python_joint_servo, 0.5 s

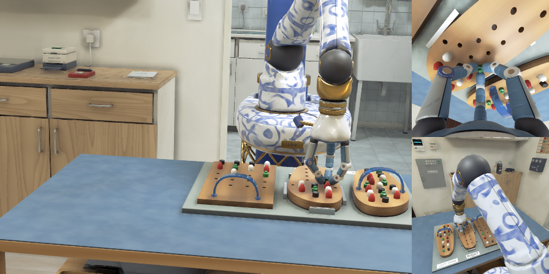R joints -23 43 -15 93 14 46 -109, 555 116 850, 1 0 -100, -37 93 0, 10, tips 0 -14 145, 11 6 145, -10 6 145. Torso joints 516. Base. Camera 1938 19 1269, -96 -13 -24, -14 99 3
arm.servo_j([-0.410, 0.743, -0.253, 1.624, 0.240, 0.800, -1.900])
arm.gripper.move(0.010)
arm.move_thumb(0.000, -0.014, 0.145)
arm.move_index(0.011, 0.006, 0.145)
arm.move_middle(-0.010, 0.006, 0.145)
torso.move(0.516)
base.move(0.000, 0.000, 0.000)

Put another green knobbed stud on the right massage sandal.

arm.gripper.move(0.017)
arm.move_thumb(0.000, -0.018, 0.145)
arm.move_index(0.013, 0.008, 0.145)
arm.move_middle(-0.013, 0.008, 0.145)
